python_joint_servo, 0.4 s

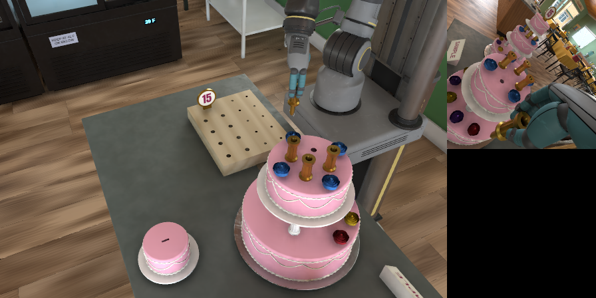R joints -24 -30 -6 126 20 54 -42, 319 148 1078, 0 -2 -100, 61 79 -1, 10, tips 12 27 104, 20 49 105, 6 50 105. Torso joints 500. Base. Camera 733 697 1571, -29 -65 -70, -91 42 -2
arm.servo_j([-0.416, -0.520, -0.097, 2.193, 0.353, 0.950, -0.732])
arm.gripper.move(0.010)
arm.move_thumb(0.012, 0.027, 0.104)
arm.move_index(0.020, 0.049, 0.105)
arm.move_middle(0.006, 0.050, 0.105)
torso.move(0.500)
base.move(0.000, 0.000, 0.000)

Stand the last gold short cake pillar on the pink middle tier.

arm.servo_j([-0.441, -0.286, 0.143, 1.968, 0.309, 0.861, -0.459])
arm.gripper.move(0.000)
arm.move_thumb(0.015, 0.040, 0.100)
arm.move_index(0.019, 0.043, 0.103)
arm.move_middle(0.005, 0.044, 0.102)
